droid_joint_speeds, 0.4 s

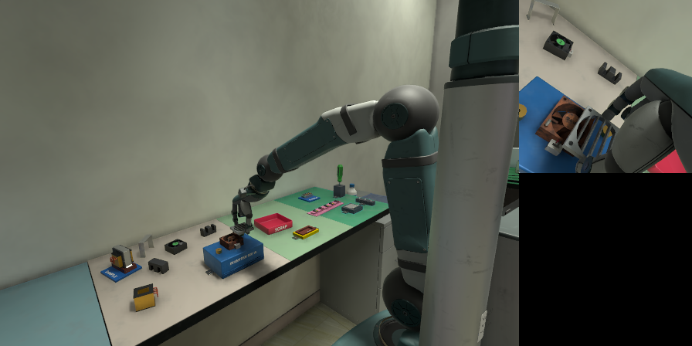R joints -12 1 117 23 9, 542 121 120, 2 10 -99, 100 7 3, 34, tips 15 13 125, 15 80 125, 6 45 63. Torso joints 482. Camera -162 460 469, 84 -50 -22, -52 -85 -5

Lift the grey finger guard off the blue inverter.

[0.14, -0.09, 0.21, -0.10, 0.00, 0.81, 0.000, 0.000, 0.000, 0.000, 0.000, 0.000, 0.000, 0.000, 0.000, 0.000]
